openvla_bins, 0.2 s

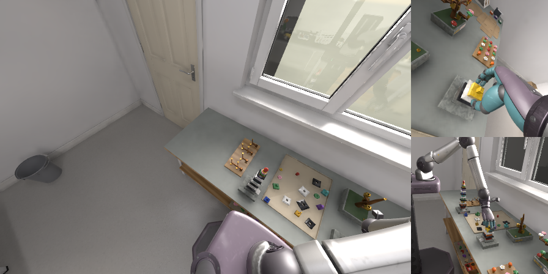R 719 517 627, -1 60 80, 76 52 -38, 43, tips 15 18 124, 24 76 125, 7 76 125, -10 40 66, -22 39 59. Base. Camera 933, 0 -60 -80

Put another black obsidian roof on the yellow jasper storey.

127 116 113 128 129 129 123 128 124 128 128 132 128 128 132 128 128 128 128 128 128 128 128 128 128
